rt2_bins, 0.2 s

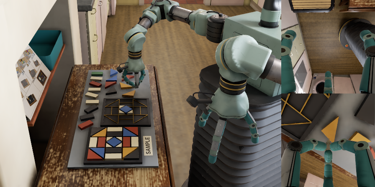R 314 -439 808, 0 0 -100, -32 -95 0, 10, tips 0 -13 133, 11 7 133, -11 7 133. L 466 275 1052, 0 0 -100, 0 -100 0, 142, tips 0 82 147, 71 -41 147, -71 -41 147. Base. Camera 1002 745 1600, -44 -73 -52, -86 51 1

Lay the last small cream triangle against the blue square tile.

0 146 152 128 128 129 72 255 128 128 128 128 128 128 128 128 128 128 128 128 128 128 128 0 128 128 128 128 128 128 128 128 128 128 128 128
